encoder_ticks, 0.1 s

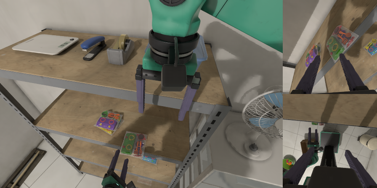R joints 114 17 -79 87 -67 108 -104, 330 22 418, 0 0 -100, 0 -100 0, 80. L joints -35 41 -37 133 115 59 35, 334 157 54, 92 13 -38, -21 -65 -73, 50. Torso joints 915. Camera 132 21 655, 70 17 -69, 24 -97 0
3346,2242,1152,3033,1287,3282,861,80,1645,2520,1626,3564,3357,2721,2452,50,915

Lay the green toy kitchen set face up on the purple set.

3347,2242,1152,3033,1287,3283,861,80,1656,2580,1601,3524,3286,2659,2435,50,915
